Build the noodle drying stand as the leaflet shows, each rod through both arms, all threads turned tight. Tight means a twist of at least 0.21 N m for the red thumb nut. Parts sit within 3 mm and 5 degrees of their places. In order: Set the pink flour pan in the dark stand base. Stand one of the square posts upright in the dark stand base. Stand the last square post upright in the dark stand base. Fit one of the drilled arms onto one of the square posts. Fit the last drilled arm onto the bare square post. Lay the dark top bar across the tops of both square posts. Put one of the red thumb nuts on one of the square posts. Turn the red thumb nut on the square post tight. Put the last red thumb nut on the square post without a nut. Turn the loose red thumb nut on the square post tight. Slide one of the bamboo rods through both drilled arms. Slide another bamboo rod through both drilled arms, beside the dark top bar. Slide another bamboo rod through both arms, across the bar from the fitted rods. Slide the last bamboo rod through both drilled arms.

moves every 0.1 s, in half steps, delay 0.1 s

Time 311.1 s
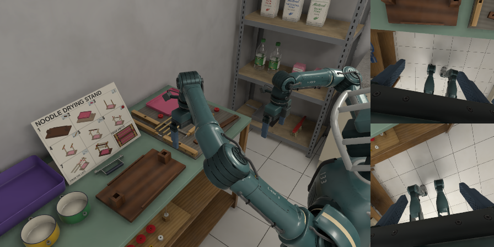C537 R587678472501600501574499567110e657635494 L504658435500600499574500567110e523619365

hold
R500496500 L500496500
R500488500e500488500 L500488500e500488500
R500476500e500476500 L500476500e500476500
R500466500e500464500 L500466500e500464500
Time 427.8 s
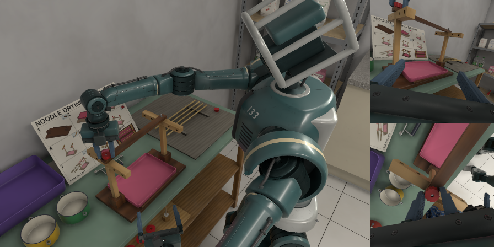C537 R433668427499600502599501515037e498618464 L475701397478486597597504523110e505647306

hold
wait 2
R500474500500498500500
R503448505500496500504e504464507
R515438525498492501500e498462546
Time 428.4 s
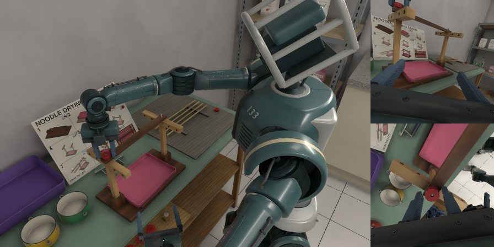C537 R433667427499600502599501515040e498617464 L475701397478486597597504523110e505647306

R528448551498488499500
R542462582497484497500
R555472601497482497500
R562484610497480497500e536498644
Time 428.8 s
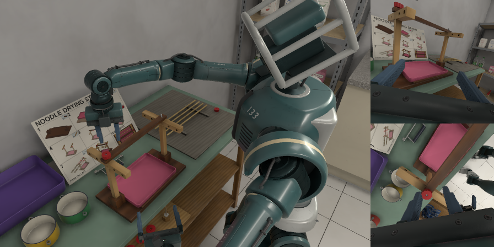C537 R438656436500600500597500523044e498611480 L475701397478486597597504523110e506647306

R567496613497478497500
R568506610497478497500
R570512610497478497500
R570516608498478499500
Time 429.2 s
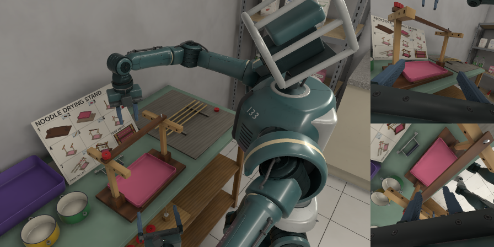C537 R451654459501600498593499537044e507612508 L475701397478486597597504523110e506647306

R572520607498478499500e577516598
R571526605497478497500e583516588
R571528605497478497500e592518581
R572532603498476499500e595522572
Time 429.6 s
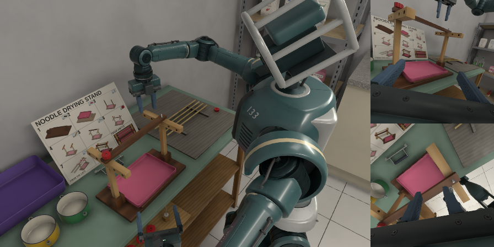C537 R465658481503600496586500552044e523616529 L475701397478486597597504523110e505647306

R572534601500478500500e599518563
R572536601500478500500
R571538599499478498500
R573540599500478500500
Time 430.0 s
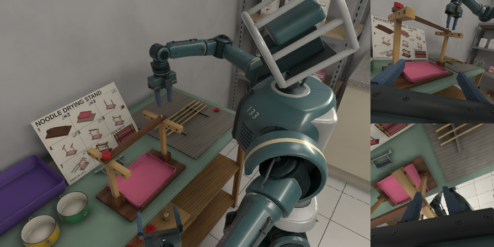C537 R480665503504600495576500565044e543620543 L475701397478486597597504523110e505647306

R573542597500478500500
R573544597500480500500
R572546595500480500500
R572550593501480502500
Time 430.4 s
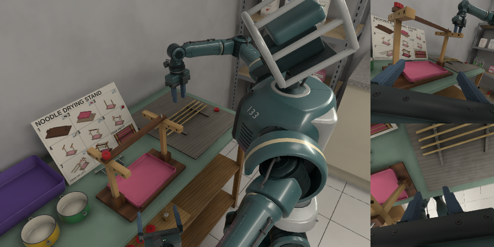C537 R496674524504600495565501576044e565622549 L475701397478486597597504523110e505647306

R572550593501480502500
R574552592501480502500
R573554590502480501500
R573556590502482501500
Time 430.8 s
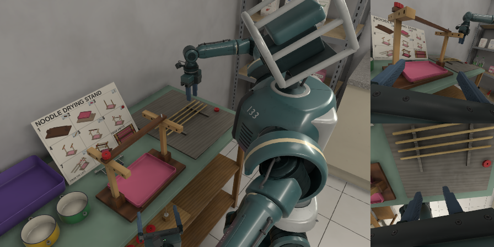C537 R511685543504600496553502585044e584621549 L475701397478486597597504523110e505647306

R573558588502482501500e553494490
R573558588503484503500e545496490
R572560587503484503500e535496491
R572562585503484503500e523496494
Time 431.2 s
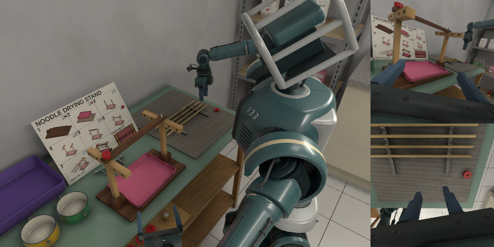C537 R527697562503600497542501591044e595620547 L475701397478486597597504523110e506647306

R571566583502486501500
R565564574503486503500
R555560562503488503500
R535550538502492501500
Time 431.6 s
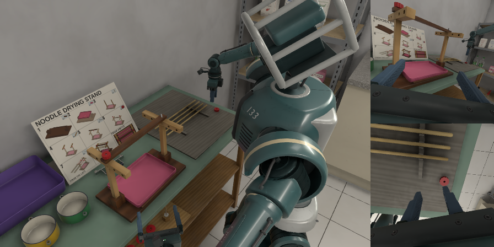C537 R541710579502600499532500595044e598619546 L475701397478486597597504523110e506647306

R515538517502496499500
R503520505
hold
hold
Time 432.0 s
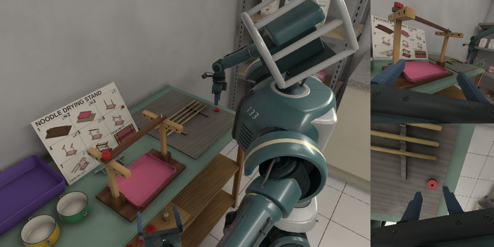C537 R546718585501600500528500596044e595620547 L475701397478486597597504523110e506647306

R499500498
hold
hold
R500520500
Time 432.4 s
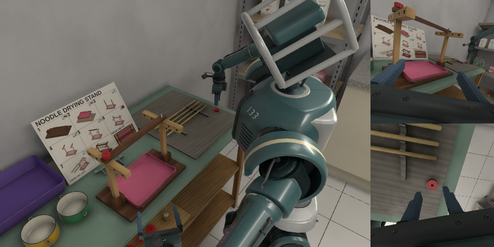C537 R546718585501600500528499596044e595620547 L475701397478486597597504523110e506647306

R499540498
R498548499
R498542501
R500536500
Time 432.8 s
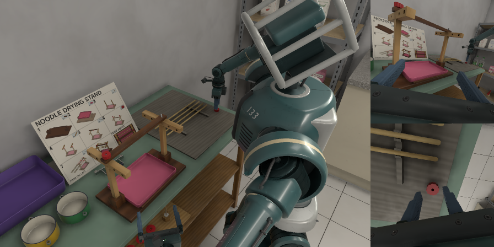C537 R546726585501600500528499596044e591622548 L475701397478486597597504523110e506647306

R500528500
R500522500
R501514502
hold
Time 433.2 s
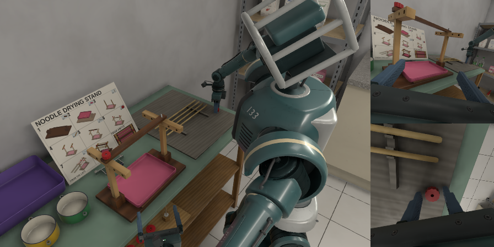C537 R546731585501600500528499596044e587624549 L475701397478486597597504523110e506647306

R500502500
hold
R500500500500500500460
R500500500500500500460
R500500500500500500460
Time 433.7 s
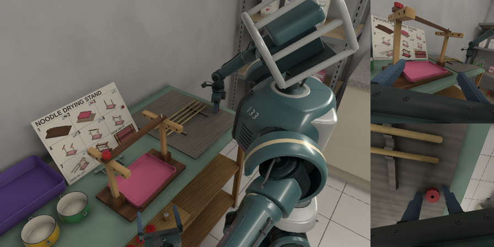C537 R546732585501600500528499596041e586624549 L475701397478486597597504523110e506647306

hold
hold
hold
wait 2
R499478498500496500500
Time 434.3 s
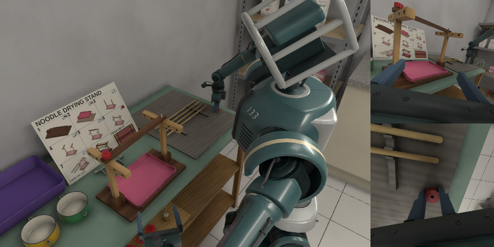C537 R546732585501600500528499596027e586624549 L475701397478486597597504523110e506647306

R493456498500490500500
R468450490500470500500
R443454480501448498500
R423454466501430496500
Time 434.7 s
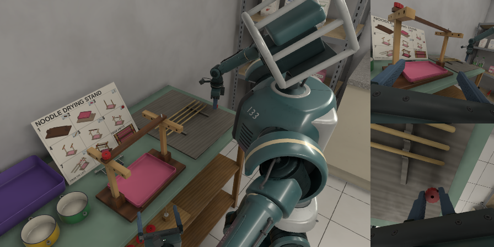C537 R542724583501600501513499599027e590622548 L475701397478486597597504523110e506647306

R414452456501422496500
R414450448499416496500
R419450443499416496500
R426448437498416499500
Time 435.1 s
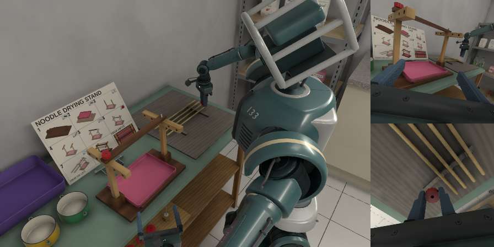C537 R525714574504600502458500591027e586623549 L475701397478486597597504523110e506647306

R431448435498414499500
R435448432497414497500
R438448429497414497500
R442446428497414497500e461494502 Le500500500
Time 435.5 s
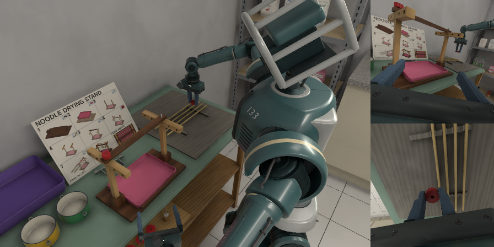C537 R510703560505600503413503549027e579624550 L475701397478486597597504523110e506647306

R446444427495414497500
R447444425496414499500
R453446421496414499500
R454444419496414499500
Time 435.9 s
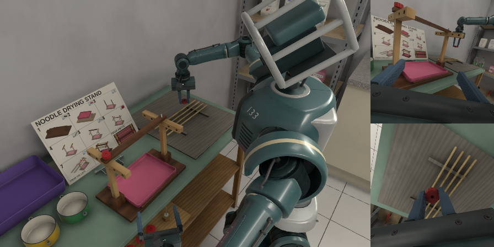C537 R499691544505600503401505489027e571623550 L475701397478486597597504523110e506647306

R456444418495414497500
R457444416496414499500
R459444414496416501500e444482490 Le500500500
R462442411496418501500
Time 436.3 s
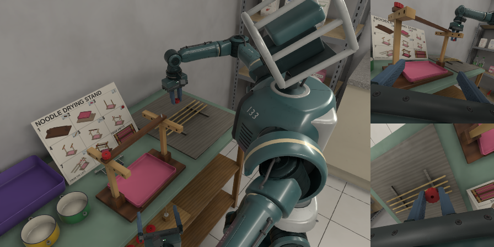C537 R489679526505600503426505433027e560622548 L475701397478486597597504523110e506647306

R464442408496420501500
R465444406496420501500
R466444401496422501500
R469446398496426501500e432474468
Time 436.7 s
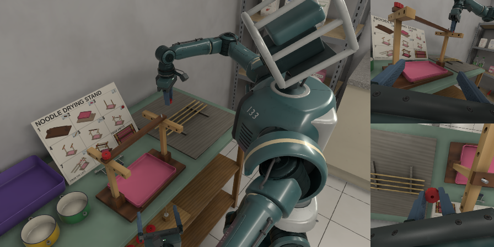C537 R482667507503600502476503403027e547618545 L475701397478486597597504523110e506647306

R471452398497430503500
R480472414499444502500
R486492438499458502500
R493514467499474502500
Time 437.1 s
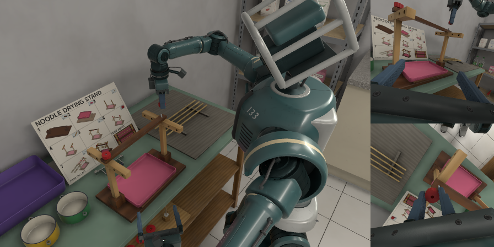C537 R477659487501600502521502402027e533613537 L475701397478486597597504523110e506647306

R496528486498486501500
R499526496
hold
hold
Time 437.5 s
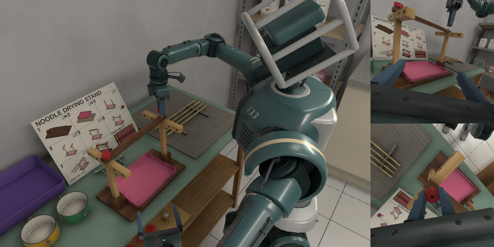C537 R476663484500600501531501405027e530615535 L475701397478486597597504523110e506647306

hold
R500502500
R500506500
R501510502
R501512502
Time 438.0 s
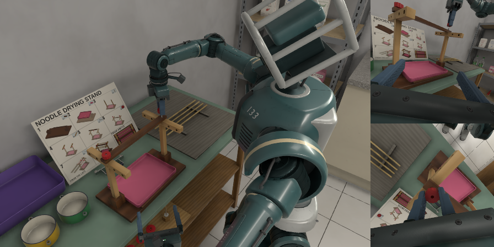C537 R476664484500600501530501405027e530616535 L475701397478486597597504523110e506647306

R500512500
R500512500
R500512500
R500512500
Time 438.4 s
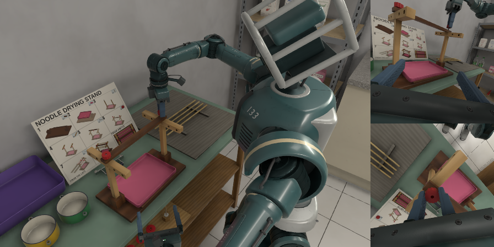C537 R476666484500600501530501405027e531617536 L475701397478486597597504523110e506647306

R500510500
hold
hold
R500500500
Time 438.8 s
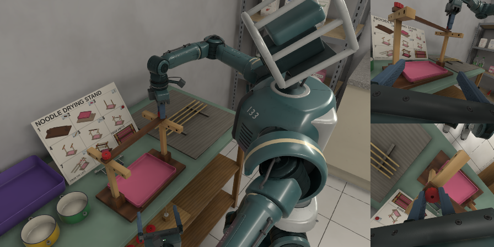C537 R476668484500600501530501405027e531617536 L475701397478486597597504523110e506647306

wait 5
R499500498498546501500
R499500498498592501500
R499500498498614501500
R499500498498614501500e502496501
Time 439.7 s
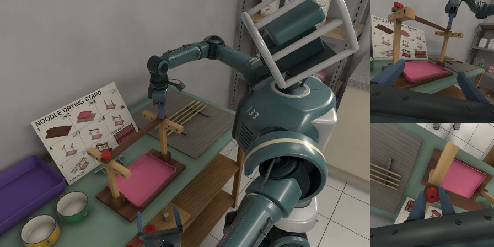C537 R476668484500600501489501401027e531618536 L475701397478486597597504523110e506647306

R500500500498616501500
R500500500498616501500
R500500500498616501500
R500500500498616501500e499492498
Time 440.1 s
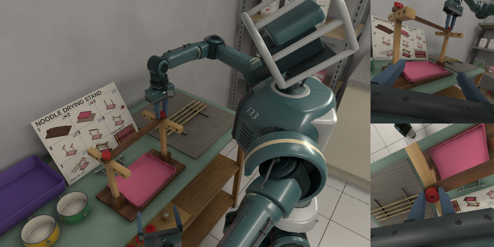C537 R476668484500600501419501441027e531617536 L475701397478486597597504523110e506647306

R498500501500616500500
R498500501500616500500
R500500500500616500500
R500500500500616500500
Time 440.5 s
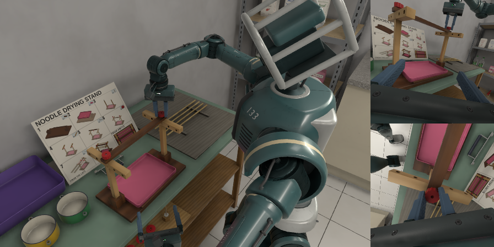C537 R476668484500600501402500520027e531617536 L475701397478486597597504523110e506647306

R500500500500616500500e500496500
R501500502500616500500
R501500502500616500500
R502500501500616500500e499492498
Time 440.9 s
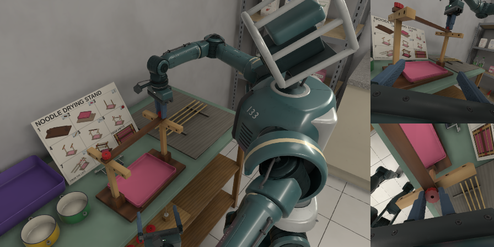C537 R476668484500600500449499586027e531616536 L475701397478486597597504523110e506647306

R502500499499616498500
R502500499499616498500
R502500499499616498500
R502500499499616498500
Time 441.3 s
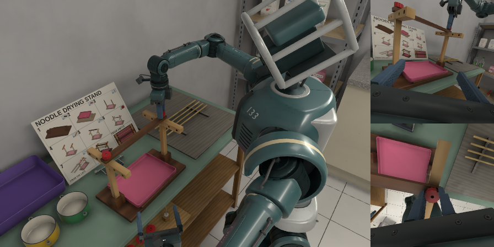C537 R476668485499600501529500596027e531616536 L475701397478486597597504523110e506647306

R502500499499616498500e500496500
R502500499499616498500
R501500498499616498500
R501500498498616499500e497494497
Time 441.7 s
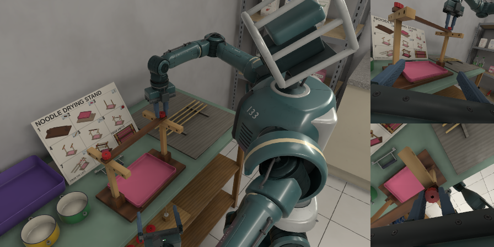C537 R476668485499600501590500543027e531615536 L475701397478486597597504523110e506647306

R501500498498616499500
R502500499498608499500
R501500498498570499500
R499500498498528499500
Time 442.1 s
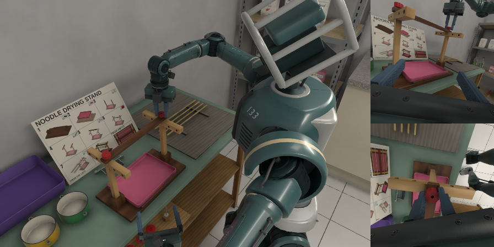C537 R476668485499600501594501467027e531614536 L475701397478486597597504523110e506647306

hold
hold
R501500498498450499510
R501500498498402499500e500500500
